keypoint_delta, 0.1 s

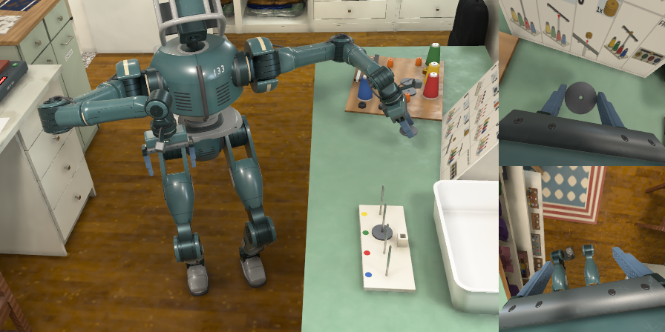R -285 958 1191, 0 100 0, -97 0 -23, 110. L 450 1065 1457, 49 87 -10, -20 0 -98, 56. Base. Camera 1168, -4 63 77, 100 7 0

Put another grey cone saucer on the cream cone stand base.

R500500500 L478487451502500510497500491 B500500500
